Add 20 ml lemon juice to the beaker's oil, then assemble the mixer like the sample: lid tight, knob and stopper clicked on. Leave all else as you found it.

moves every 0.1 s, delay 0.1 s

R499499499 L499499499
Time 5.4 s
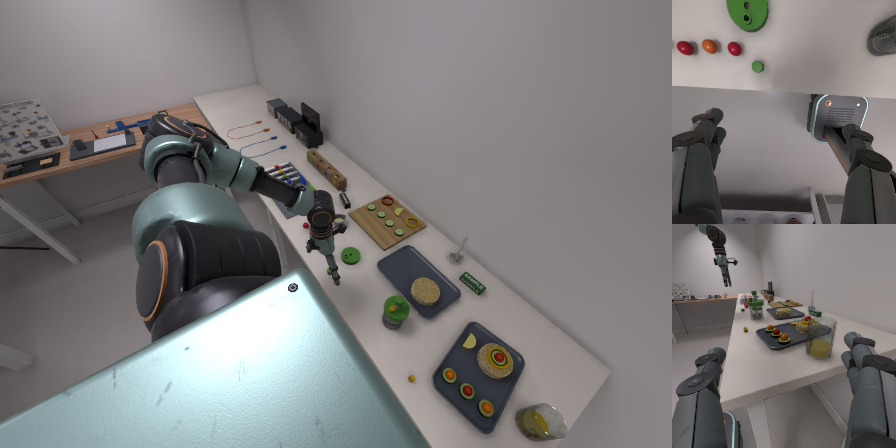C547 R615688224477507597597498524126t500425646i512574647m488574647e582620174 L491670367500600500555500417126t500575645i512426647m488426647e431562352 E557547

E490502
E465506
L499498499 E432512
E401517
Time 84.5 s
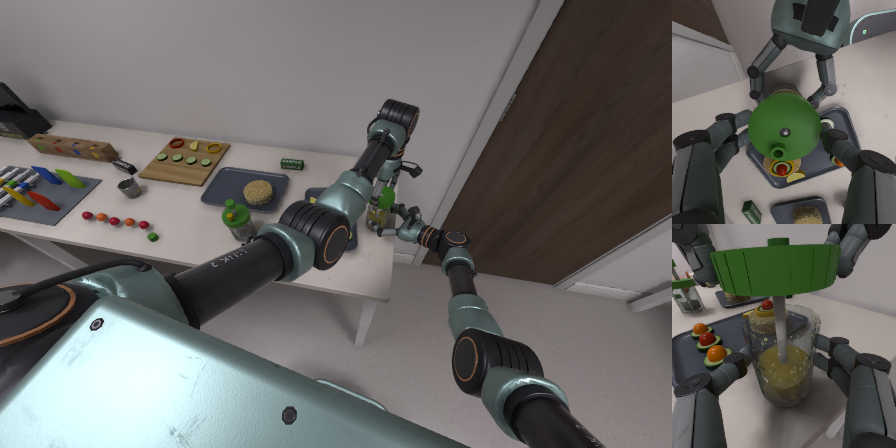C553 R535658377429524566568500573061t500460645i512537646m488538646e562615266 L534636379500600501449501414068t500544645i512459646m488460647e491590311 E520553

hold
L498501498
L498503498
L498504499
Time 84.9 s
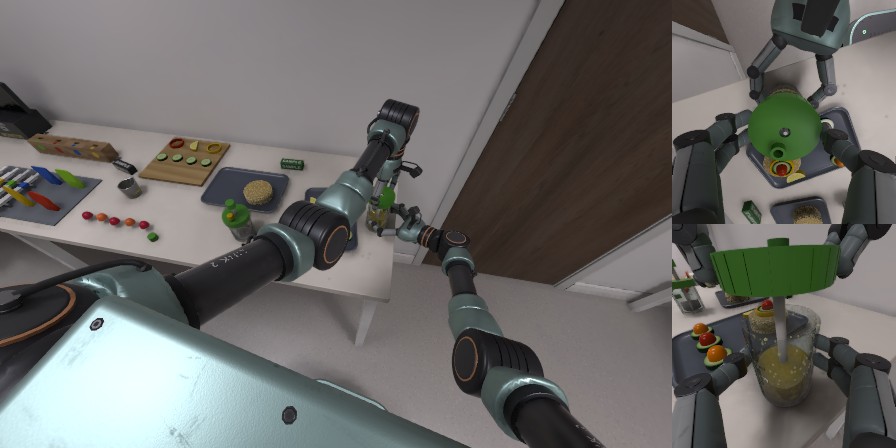C553 R535658377429524566568500573061t500460645i512537646m488538646e562615266 L534637379500600501449501414068t500544645i512459646m488460647e491590311 E520553

L499504499
L499504499
L500504498
L500504498
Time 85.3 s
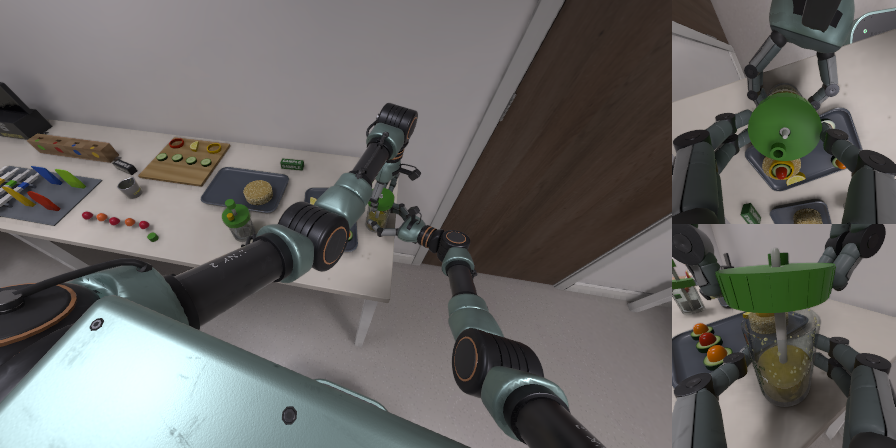C553 R535658377429524566568500573061t500460645i512537646m488538646e562615266 L534639379500600501449501414068t500544645i512459646m488460647e491590311 E520553

L501505498
L501505498
L501504499
L500503499
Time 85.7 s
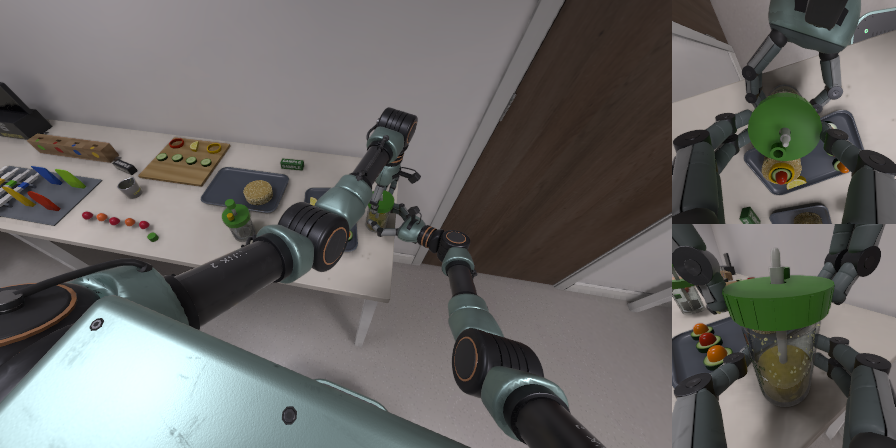C553 R535658378429524566568500573061t500460645i512537646m488538646e562615266 L534641379500600501449500414068t500544645i512459646m488460647e491590311 E520553

L499504499
L499505498
L499505498
L499504498
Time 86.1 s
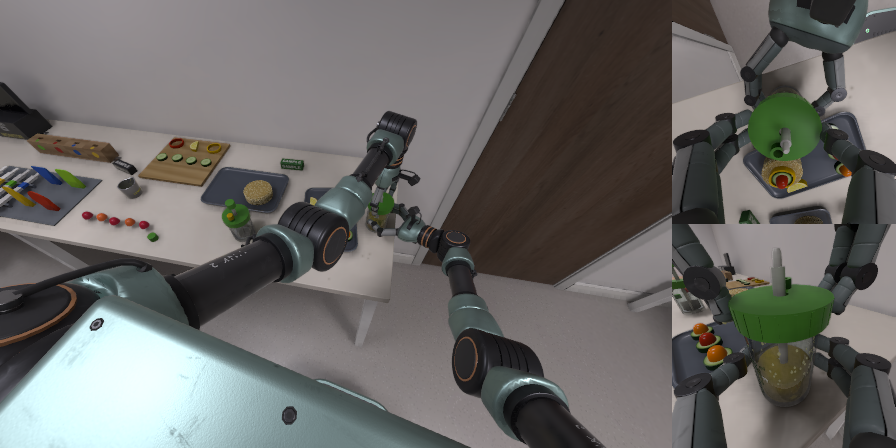C553 R535658377429524566568500573061t500460645i512537646m488538646e562615266 L535644379500600501449501414068t500544645i512459646m488460647e491590311 E520553

L499504498
L499504499
L499504499
L500504499
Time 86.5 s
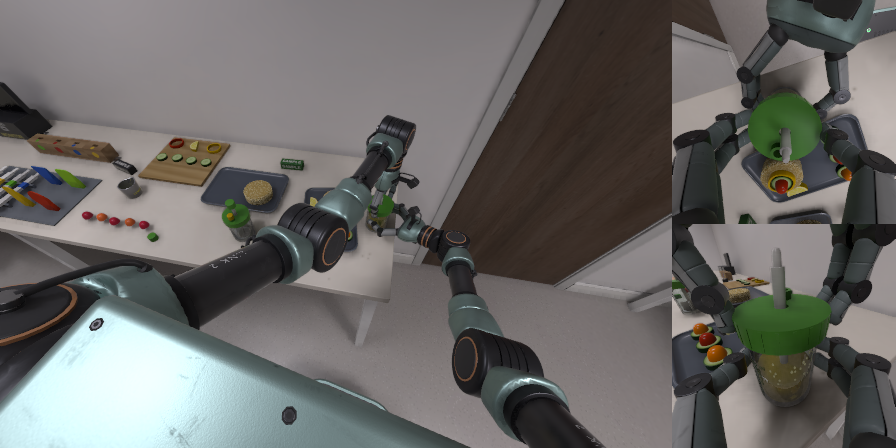C553 R535658378429524566568500573061t500460645i512537646m488538646e562615266 L534646379500600501449500414068t500545645i512460646m488460646e491591311 E520553

L500503498
R500498498 L499498498
hold
R500498499 L500499499
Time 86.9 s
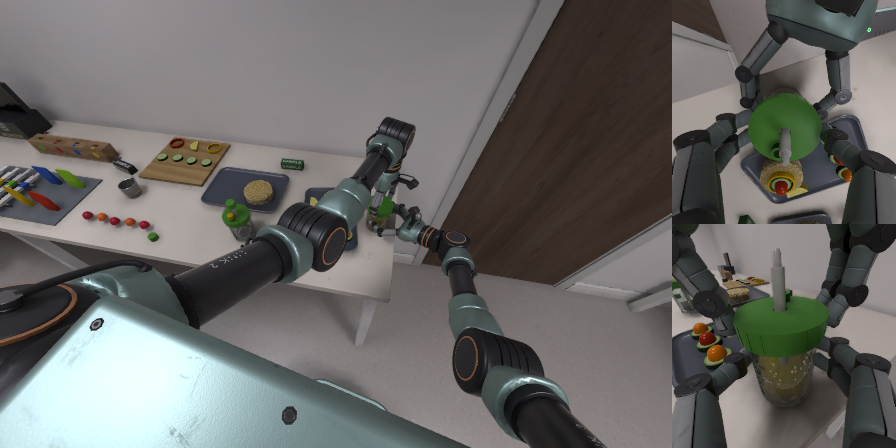C553 R535659378429524566568500573061t500460645i512537646m488538646e562614266 L534646379500600501449501414068t500545645i512460646m488460646e491591311 E520553

hold
hold
hold
hold
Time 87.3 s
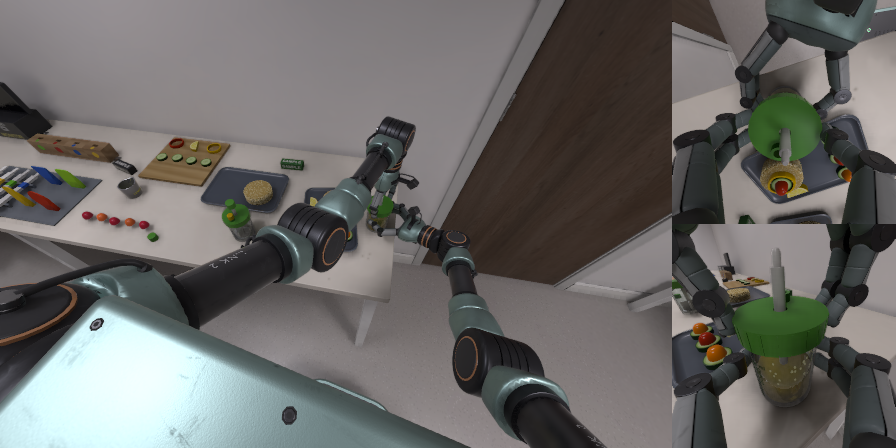C553 R535658378429524566568500573061t500460645i512537646m488538646e562614266 L535646379500600501449501414068t500545645i512460646m488460646e491591311 E520553

L500499499500505500500
L500500498500513500500
L500501498500525500500
L499501498500535500500
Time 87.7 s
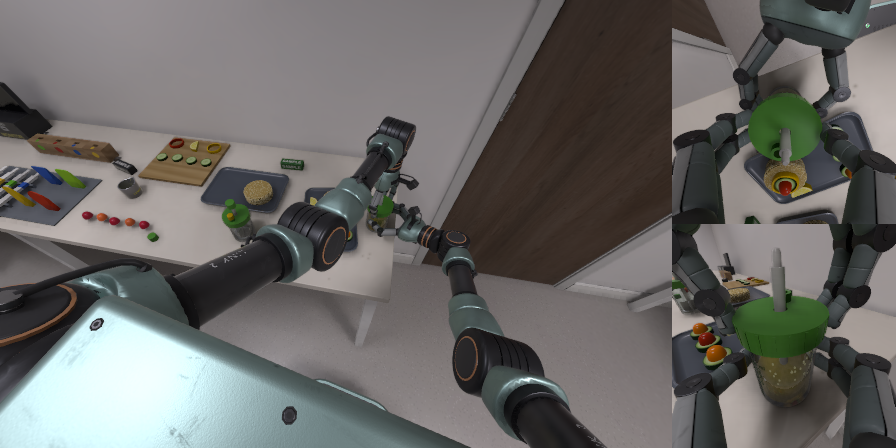C553 R535658378429524566568500573061t500460645i512537646m488538646e562614266 L535646379500600501439501421068t500545645i512460646m488460646e491591311 E520553

L499501498500540500500
L499501498500542500500
L500501498500543500500
L500501498500543500500
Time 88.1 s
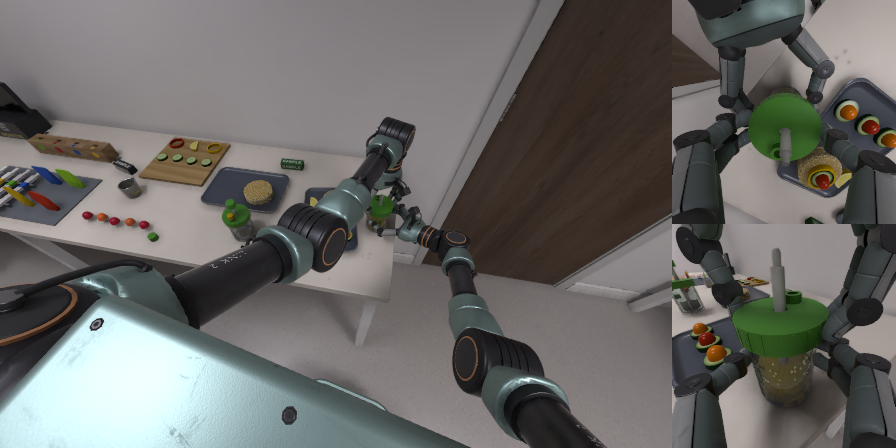C553 R535659378429524566568500573061t500460645i512537646m488538646e562614266 L535647379500600501407500464068t500545645i512460646m488460646e491591311 E520553

L499501498500543500500
L499501498500543500500
L499501498500542500500
L499501498500542500500
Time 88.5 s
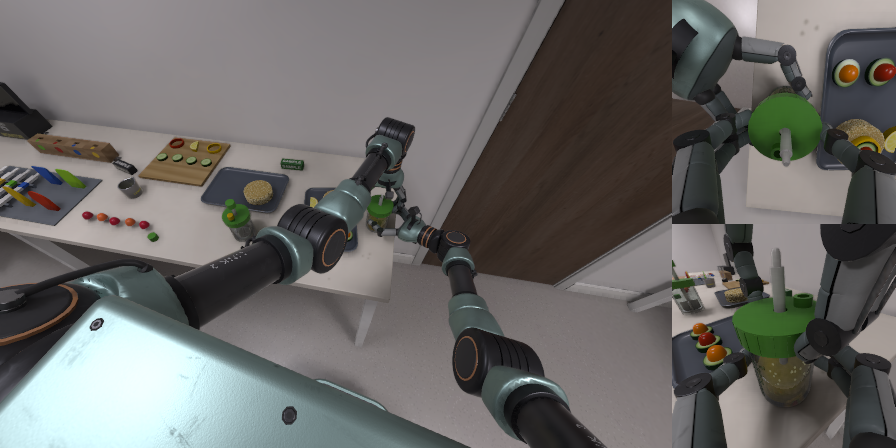C553 R535659378429524566568500573061t500460645i512537646m488538646e562614266 L535647378500600501401500516068t500545645i512460646m488460646e491591311 E520553

L499501498500542500500
L499500498500543500500
L499500498500543500500
L499501498500543500500
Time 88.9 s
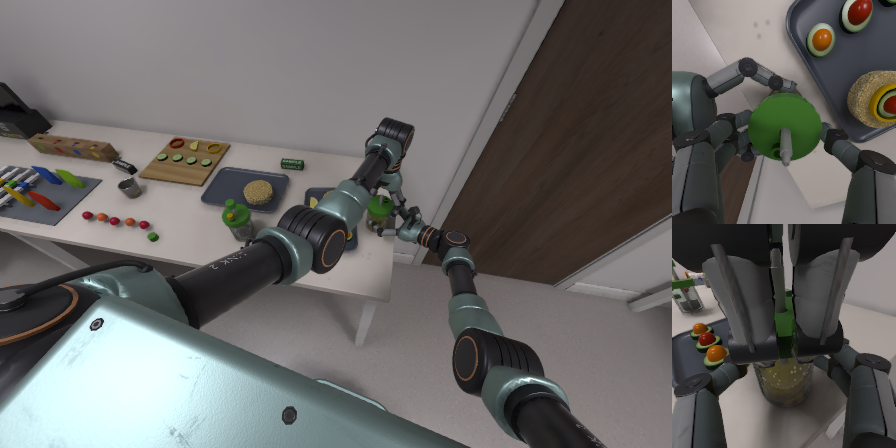C553 R535658378429524566568500573061t500460645i512537646m488538646e562614266 L534647378501600500431500573068t500545645i512460646m488460646e491592311 E520553

L499501499500543500500
L499501499500542500500
L499500499500542500500
L499500499500542500500
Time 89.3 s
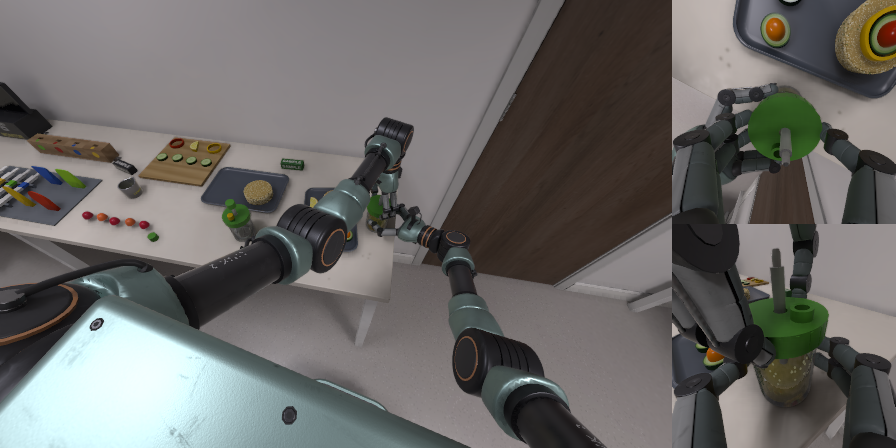C553 R535659378429524566568500573061t500460645i512537646m488538646e562614266 L534647378501600500477500597068t500544645i512460646m488460646e491591311 E520553

L499501499500539500500
L499501498500532500500
L499500498500521500500
L499500498500511500500
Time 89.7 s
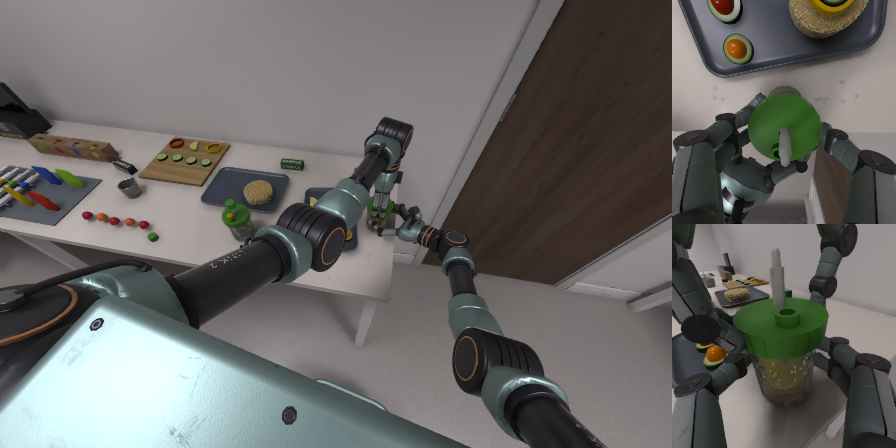C553 R535659378429524566568500573061t500460645i512537646m488538646e562614266 L534647378500600499528500596068t500544645i512460646m488460646e490591311 E520553

hold
hold
Lt500468494i500526495m500525495
Lt500485499i500512499m500512499
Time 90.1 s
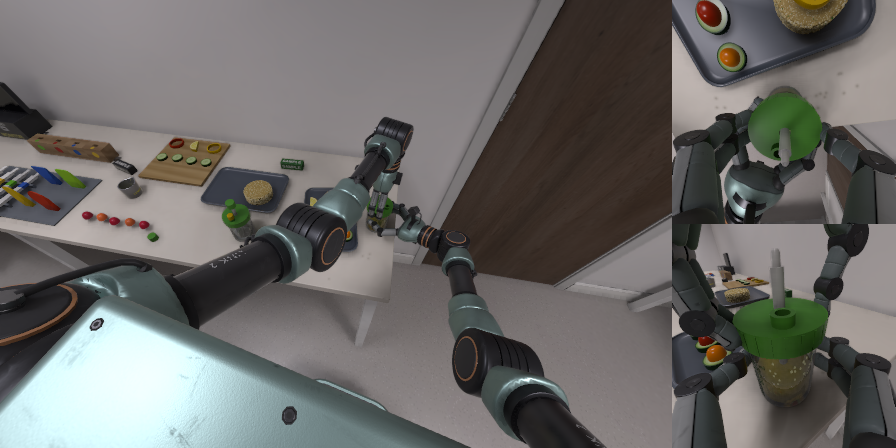C553 R535659378429524566568500573061t500460645i512537646m488538646e562615266 L534647378500600499537500593068t500544645i512460646m488460646e490591311 E520553

Lt500501500i500499500m500499500
Lt500502500i500498500m500498500
Lt500503500i500497500m500497500
Lt500503500i500497500m500497500
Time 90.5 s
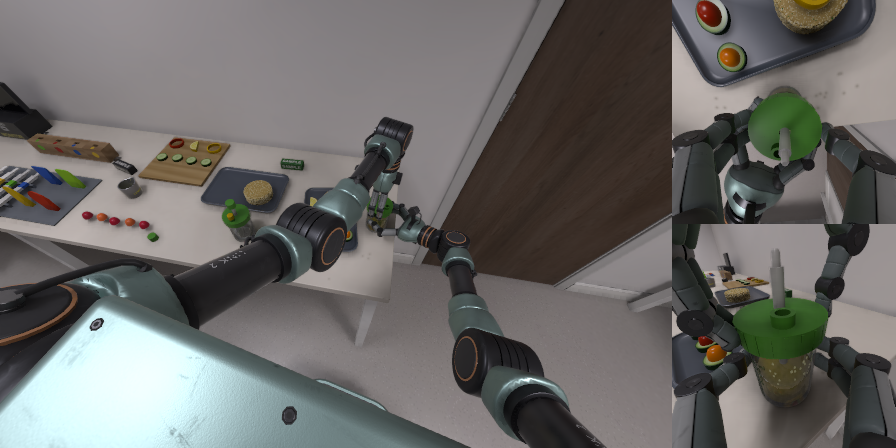C553 R535659378429524566568500573061t500460645i512537646m488538646e562615266 L534647378500600499537500593072t500547645i512458646m488458646e490591311 E520553

L500500498t500503500i500495500m500495500
Lt500502500
Lt500500501
L499498499t500499500i500499500m500499500
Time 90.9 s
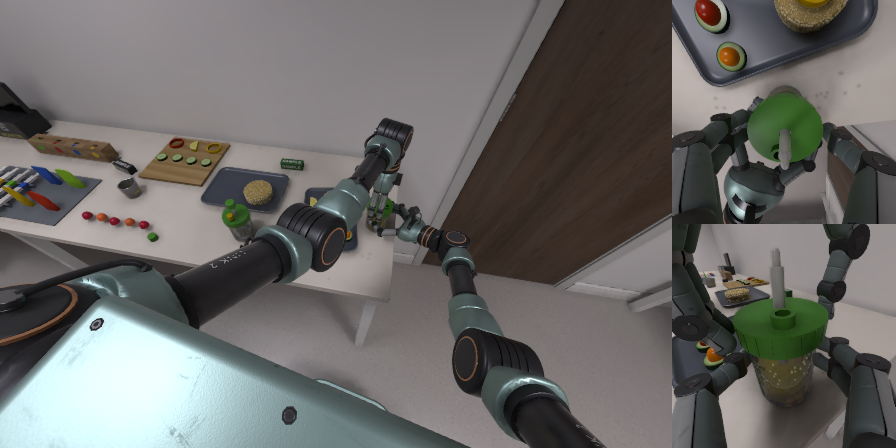C553 R535658378429524566568500573061t500460645i512537646m488538646e562614266 L534647378500600499537501593079t500550645i512453646m488454647e490591311 E520553

hold
hold
hold
hold
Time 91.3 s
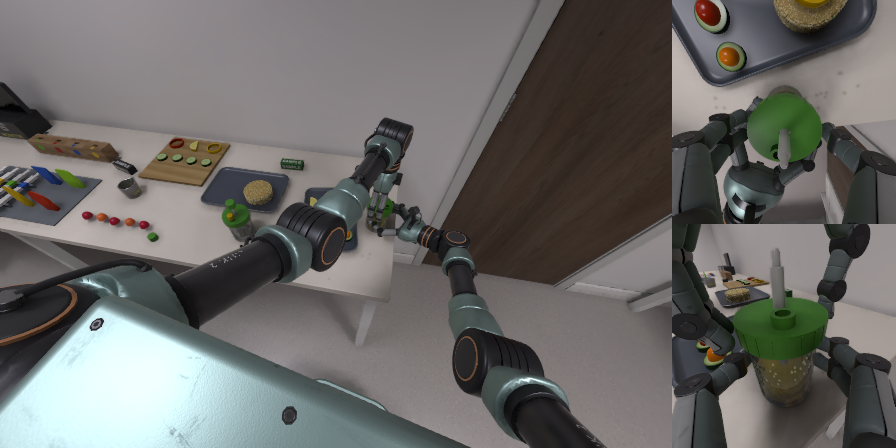C553 R535658378429524566568500573061t500460645i512537646m488538646e562614266 L534647378500600499537501593079t500549645i512452646m488453646e490591311 E520553

hold
hold
L498499498
hold
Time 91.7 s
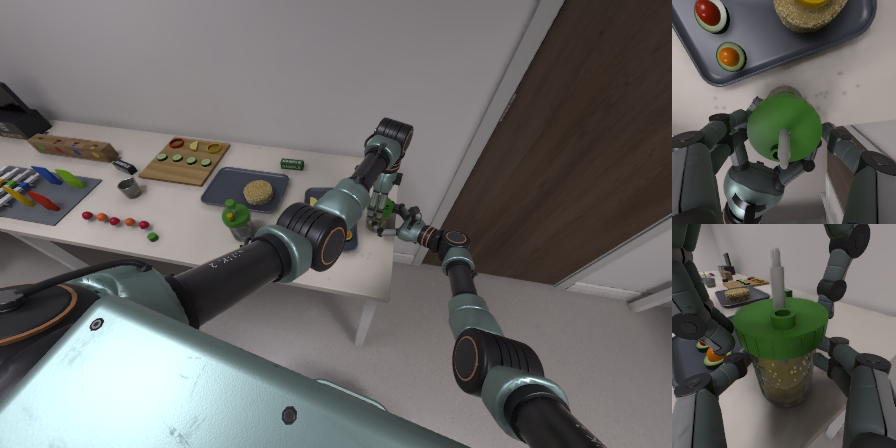C553 R535658378429524566568500573061t500460645i512537646m488538646e562614266 L534647378500600499537501593079t500549645i512452646m488453646e490591311 E520553

hold
hold
L500498498500489500500
L500498498500475500500
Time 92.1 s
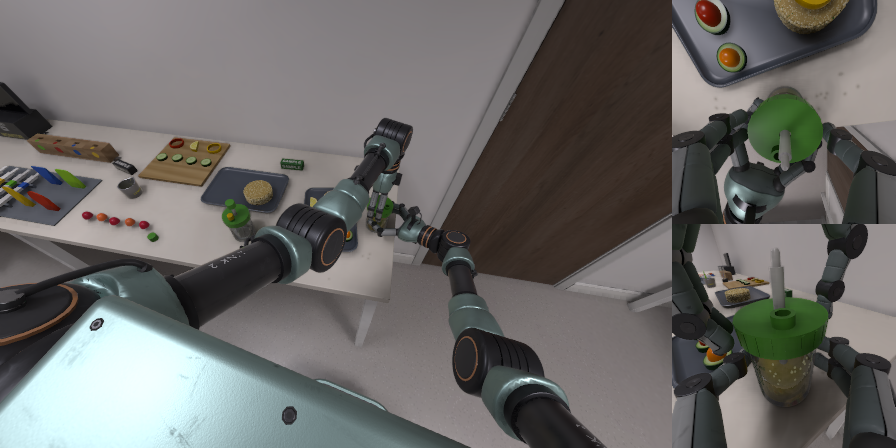C553 R535658378429524566568500573061t500460645i512537646m488538646e562614266 L534647378500600499537501593079t500549645i512452646m488453646e490591311 E520553

L500498498500460500500
L499499498500450500500
L499499498500445500500
L499499498500444501500
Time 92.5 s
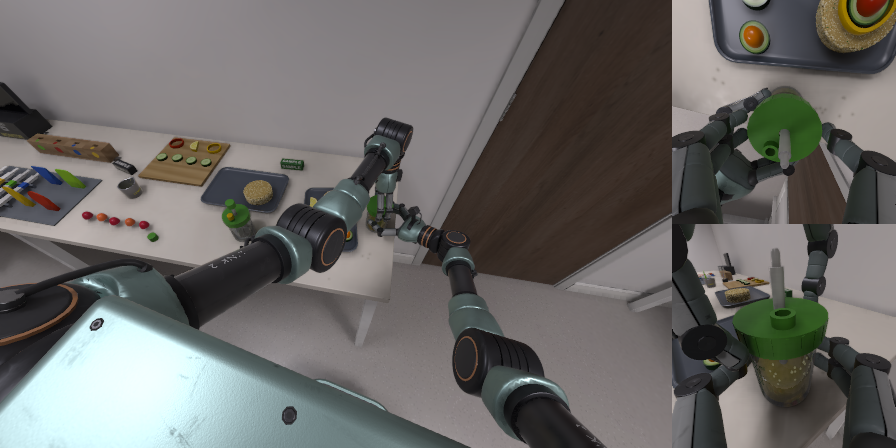C553 R535658378429524566568500573061t500460645i512537646m488538646e562614266 L534647378501600499487501599079t500549645i512452646m488453646e490591311 E520553

L499498499500442501500
L500498499501444500500
L499498499501442500500
L499499498500443500500
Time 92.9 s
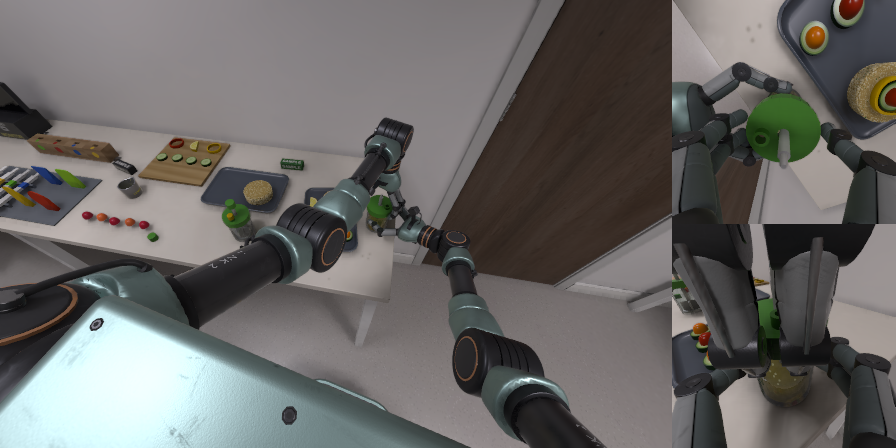C553 R535658378429524566568500573061t500460645i512537646m488538646e562614266 L534647378500600500420500561079t500549645i512452646m488453646e490591311 E520553

L499498499500443500500
L499499499500444500500
L499499499500443500500
L499499498500442500500
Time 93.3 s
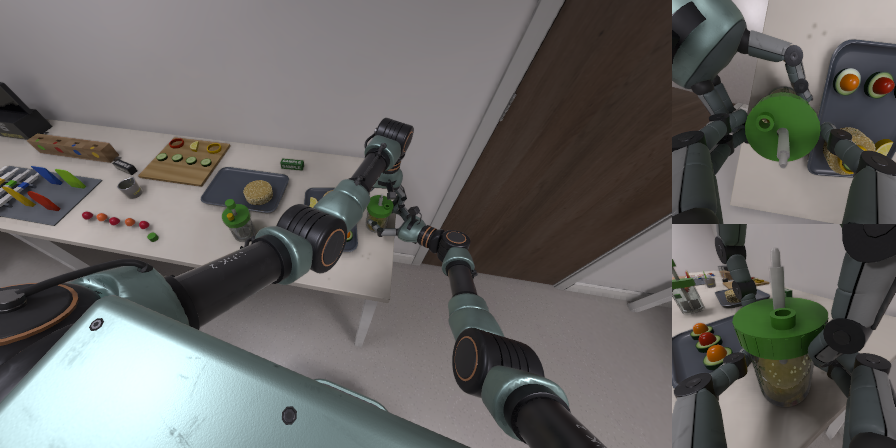C553 R535658378429524566568500573061t500460645i512537646m488538646e562614266 L534647378500600500401500486079t500549645i512452646m488453646e490591311 E520553

L500498498500443500500
L500498498500442500500
L500498499500442500500
L499499498500444500500
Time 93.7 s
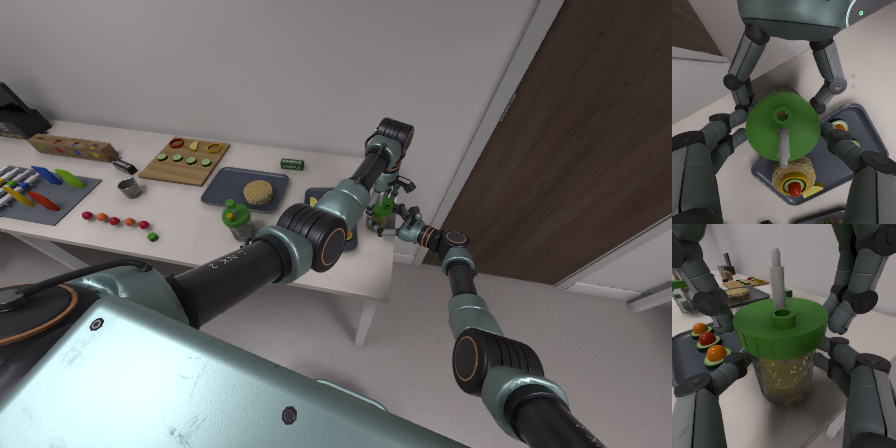C553 R535658378429524566568500573061t500460645i512537646m488538646e562614266 L534647378500600500450500413079t500549645i512452646m488453646e490591311 E520553

L499499499500443500500
L499499498500442500500
L499498499500443500500
L499498498500445500500
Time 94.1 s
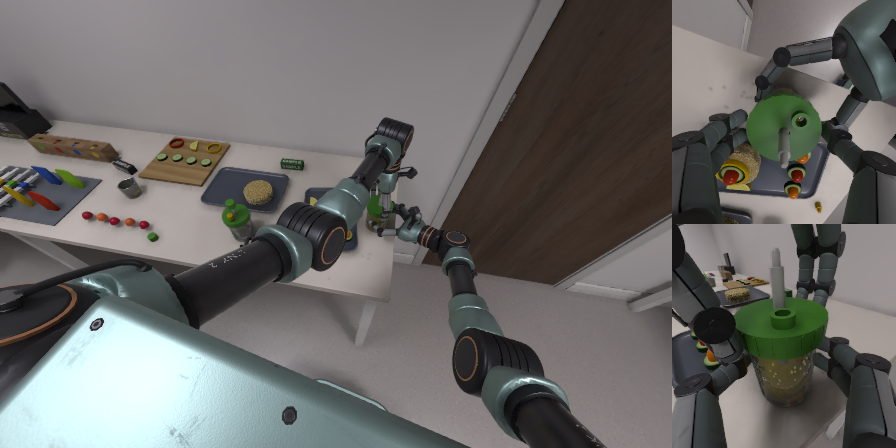C553 R535658378429524566568500573061t500460645i512537646m488538646e562614266 L534647378500600500529499404079t500549645i512452646m488453646e490591311 E520553

L499498498501456500500
L499499498501468500500
L500499498500484500500
L500499499500494500500
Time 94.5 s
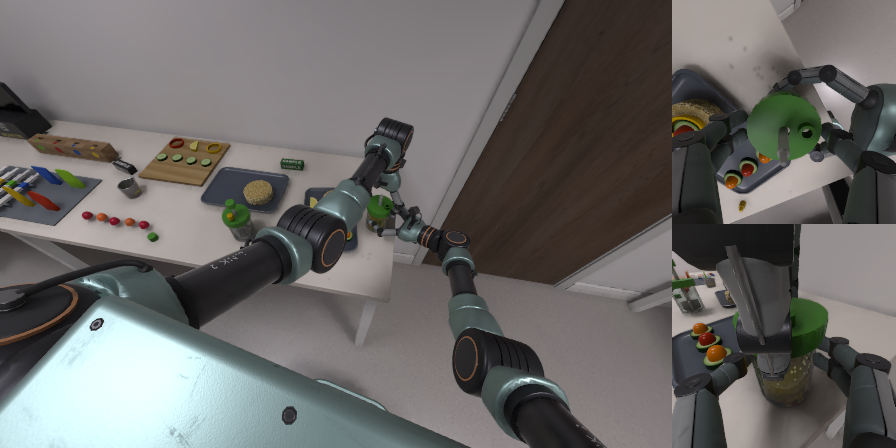C553 R535658378429524566568500573061t500460645i512537646m488538646e562614266 L534647378500600500575500434079t500549645i512452646m488453646e490591311 E520553

hold
hold
Lt500498500i500502500m500502500
L499498498t500495500i500506500m500505500
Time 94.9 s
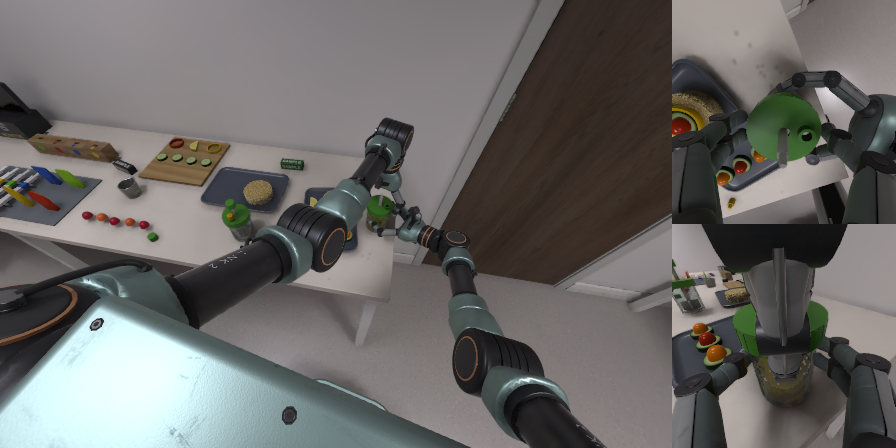C553 R535658378429524566568500573061t500460645i512537646m488538646e562614266 L534647378500600500577500436079t500549645i512452646m488453646e490591311 E520553

hold
Li500506500m500505500
Lt500502500i500500501m500505500
Lt500499500i500502500m500502500
